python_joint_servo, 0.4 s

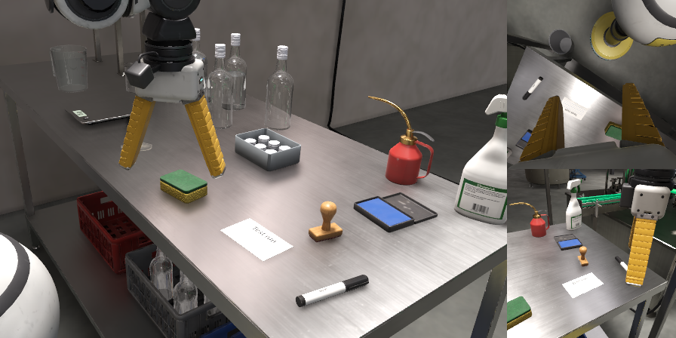R joints 53 1 138 0 90 -54, 231 -271 201, 0 0 -100, 0 100 0, 111. Torso joints 247. Camera -410 -465 522, 90 10 -43, 13 -99 4
arm.servo_j([0.934, 0.021, 2.413, 0.001, 1.570, -0.934])
arm.gripper.move(0.111)
torso.move(0.247)

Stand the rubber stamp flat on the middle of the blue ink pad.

arm.servo_j([0.934, 0.235, 2.435, 0.001, 1.570, -0.935])
